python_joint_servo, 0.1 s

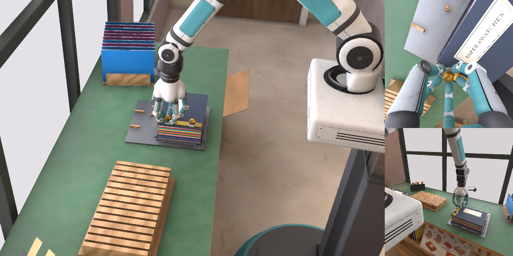R joints 2 45 103 0 32 -165, 585 -23 100, 0 0 -100, -96 30 0, 32, tips 0 -24 147, 22 -8 147, 14 19 146, -14 19 147, -22 -8 146. Torso joints 784. Base. Camera 323 1270 1076, 11 -78 -61, -98 -18 6
arm.servo_j([0.043, 0.779, 1.804, -0.005, 0.555, -2.880])
arm.gripper.move(0.032)
arm.move_thumb(0.000, -0.024, 0.147)
arm.move_index(0.022, -0.008, 0.147)
arm.move_middle(0.014, 0.019, 0.146)
arm.move_ring(-0.014, 0.019, 0.147)
arm.move_little(-0.022, -0.008, 0.146)
torso.move(0.784)
base.move(0.000, 0.000, 0.000)

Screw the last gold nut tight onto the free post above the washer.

arm.servo_j([0.043, 0.779, 1.804, -0.006, 0.556, -2.873])
arm.gripper.move(0.030)
arm.move_thumb(0.000, -0.022, 0.147)
arm.move_index(0.021, -0.007, 0.147)
arm.move_ring(-0.013, 0.018, 0.147)
arm.move_little(-0.021, -0.007, 0.146)
